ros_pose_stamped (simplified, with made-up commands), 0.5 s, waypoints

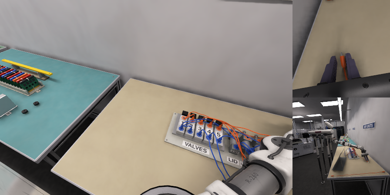R 861 -579 32, 22 -66 -72, -95 -32 0, 21. Base. Camera 247 33 593, 67 29 -69, 39 -92 0
pose: {position: {x: 0.8606, y: -0.5785, z: 0.0318}, orientation: {x: 0.753, y: -0.542, z: 0.302, w: 0.218}}
gripper: {position: 0.0213}
base: {forward: 0.0000, left: 0.0000, turn_left: 0.000}

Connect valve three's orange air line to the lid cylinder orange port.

pose: {position: {x: 0.8598, y: -0.5767, z: 0.0138}, orientation: {x: 0.753, y: -0.541, z: 0.303, w: 0.219}}
base: {forward: -0.0004, left: -0.0002, turn_left: 0.000}
